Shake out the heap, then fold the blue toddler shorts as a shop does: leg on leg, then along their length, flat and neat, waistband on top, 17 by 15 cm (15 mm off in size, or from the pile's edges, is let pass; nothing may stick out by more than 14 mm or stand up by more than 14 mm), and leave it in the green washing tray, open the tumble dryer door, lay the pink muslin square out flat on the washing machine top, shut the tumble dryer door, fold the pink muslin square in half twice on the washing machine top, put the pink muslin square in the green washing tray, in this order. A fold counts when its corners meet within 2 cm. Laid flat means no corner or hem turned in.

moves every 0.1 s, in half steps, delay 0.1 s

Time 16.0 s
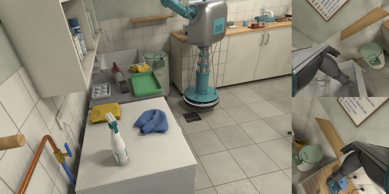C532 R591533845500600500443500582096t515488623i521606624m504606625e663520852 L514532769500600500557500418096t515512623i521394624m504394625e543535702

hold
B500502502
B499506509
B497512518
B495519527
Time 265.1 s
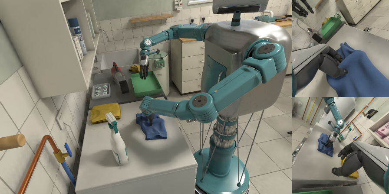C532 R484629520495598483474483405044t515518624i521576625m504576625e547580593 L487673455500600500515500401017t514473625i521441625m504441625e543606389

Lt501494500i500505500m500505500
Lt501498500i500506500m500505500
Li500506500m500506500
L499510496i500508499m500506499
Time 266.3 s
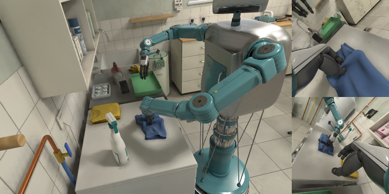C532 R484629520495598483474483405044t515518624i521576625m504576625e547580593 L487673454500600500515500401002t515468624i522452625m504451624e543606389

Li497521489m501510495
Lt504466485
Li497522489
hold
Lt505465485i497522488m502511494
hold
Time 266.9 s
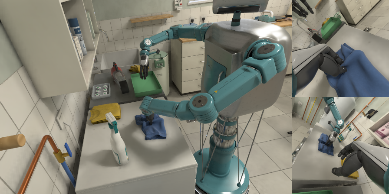C532 R484629520495598483474483405044t515518624i521576625m504576625e547580593 L488673455500600500515500401002t514469624i521452625m503452625e543606389

hold
Lt505464485m503510495
hold
hold
Lm503511494
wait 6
L500500500
L500500498
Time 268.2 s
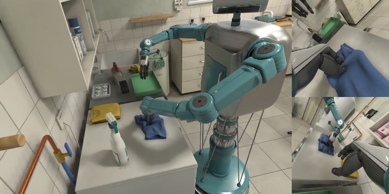C532 R484629520495598483474483405044t515518624i521576625m504576625e547580593 L487673455500600500515500401001t514468625i522452625m502452625e543606389

L500496498
L500490498
L500482500
L500478500
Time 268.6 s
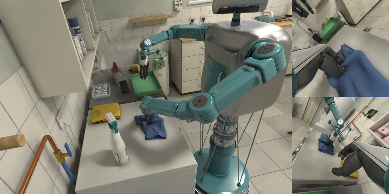C532 R484629520495598483474483405044t515518624i521576625m504576625e547580593 L487672454500600500515500401001t515468625i522452625m502452625e543605388

L500476500
L500476500
L500476500
L500478500
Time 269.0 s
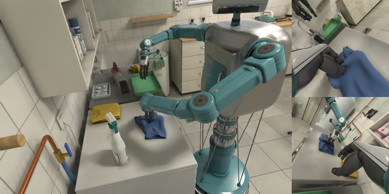C532 R484629520495598483474483405044t515518624i521576625m504576625e547580593 L488667454500600500515500401001t515468625i522452625m502452625e542603386

L500480500
L500482500
L500486500
L500490500
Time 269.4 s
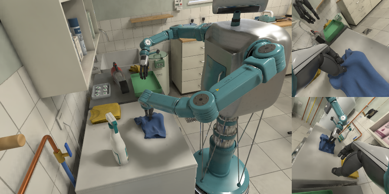C532 R484629520495598483474483405044t515518624i521576625m504576625e547580593 L488663454500600500515500401001t515468625i522452625m502452625e542601385

hold
hold
hold
L500494500
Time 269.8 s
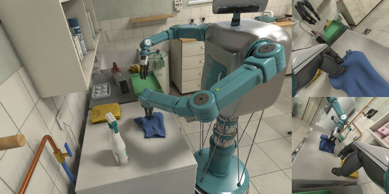C532 R484629520495598483474483405044t515518624i521576625m504576625e547580593 L488662454500600500515500401001t515468625i522452625m502452625e542601385

L502488500
L502478500
L504472499
L504464501
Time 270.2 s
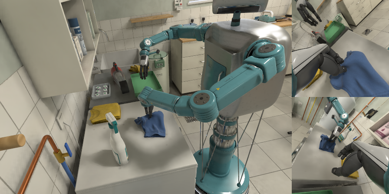C532 R484629520495598483474483405044t515518624i521576625m504576625e547580593 L488658454500600500515500401001t515468625i522452625m502452625e541599383

L504458501e494474489
L504456501
L504458501
L506458501
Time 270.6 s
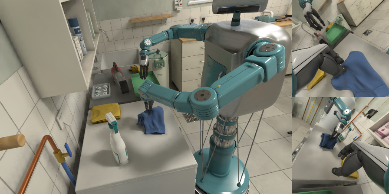C532 R484629520495598483474483405044t515518624i521576625m504576625e547580593 L489649455500600500515500401001t515468625i522452625m502452625e541595381

L504456501
L504458501
L504458501
L506458499
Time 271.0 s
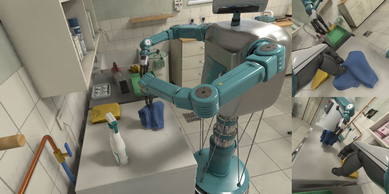C532 R484629520495598483474483405044t515518624i521576625m504576625e547580593 L490640455500600500515500401001t515468625i522452625m502452625e540591379

L504458501
L504462501
L504466501
L502474500
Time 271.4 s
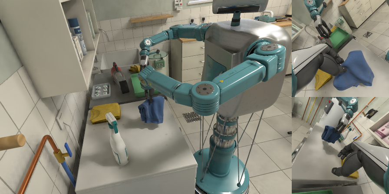C532 R484629520495598483474483405044t515518624i521576625m504576625e547580593 L491632455500600500515500401001t515468625i522452625m502452625e540587378

L502482500
Le498488498
hold
hold
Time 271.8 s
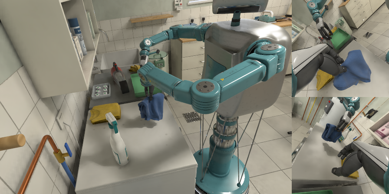C532 R484629520495598483474483405044t515518624i521576625m504576625e547580593 L491630455500600500515500401001t515468625i522452625m502452625e540585378

hold
hold
hold
hold
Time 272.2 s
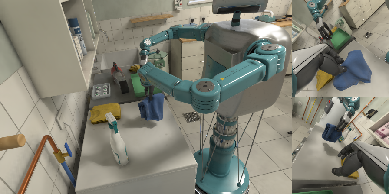C532 R484629520495598483474483405044t515518624i521576625m504576625e547580593 L491630455500600500515500401001t515468625i522452625m502452625e540585378

hold
hold
hold
hold
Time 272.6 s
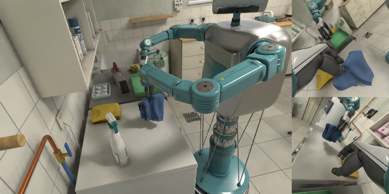C532 R484629520495598483474483405044t515518624i521576625m504576625e547580593 L491630455500600500515500401001t515468625i522452625m502452625e539585378

hold
hold
hold
hold
